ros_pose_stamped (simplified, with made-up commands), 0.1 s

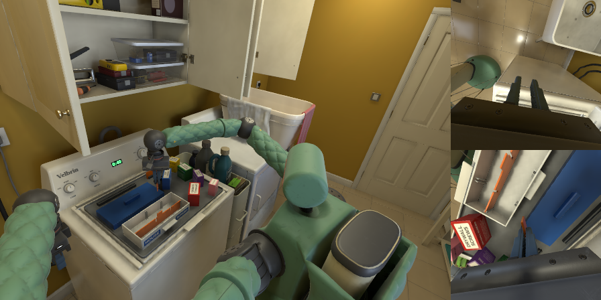R 634 255 136, 0 -1 -100, 46 89 -1, 3. L 415 656 148, 0 0 -100, 96 28 0, 20. Base. Camera -169 602 785, 64 -60 -48, -64 -77 10
right_pose: {position: {x: 0.6337, y: 0.2555, z: 0.1357}, orientation: {x: 0.239, y: 0.971, z: -0.003, w: 0.002}}
right_gripper: {position: 0.0028}
left_pose: {position: {x: 0.4147, y: 0.6564, z: 0.1483}, orientation: {x: -0.600, y: -0.800, z: 0.000, w: 0.002}}
left_gripper: {position: 0.0204}
base: {forward: 0.0000, left: 0.0000, turn_left: 0.000}

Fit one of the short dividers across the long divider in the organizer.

right_pose: {position: {x: 0.6024, y: 0.2692, z: 0.1352}, orientation: {x: 0.162, y: 0.987, z: 0.000, w: -0.001}}
right_gripper: {position: 0.0000}
left_pose: {position: {x: 0.4149, y: 0.6562, z: 0.1483}, orientation: {x: -0.600, y: -0.800, z: 0.000, w: 0.002}}
